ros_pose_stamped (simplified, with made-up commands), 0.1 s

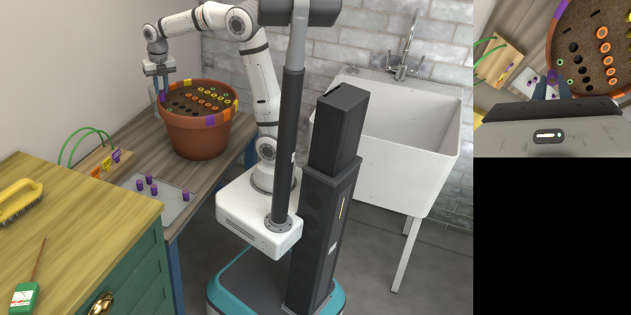R 540 77 309, 0 1 -100, -41 -91 -1, 22. Base. Camera -576 920 1046, 52 -60 -61, -75 -67 1
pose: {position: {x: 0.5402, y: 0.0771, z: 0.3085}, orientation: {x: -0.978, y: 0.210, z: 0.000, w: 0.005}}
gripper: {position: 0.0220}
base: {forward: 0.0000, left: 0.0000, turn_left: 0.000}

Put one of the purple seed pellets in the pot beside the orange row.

pose: {position: {x: 0.5531, y: 0.0233, z: 0.3133}, orientation: {x: -0.978, y: 0.211, z: -0.001, w: 0.002}}
gripper: {position: 0.0130}
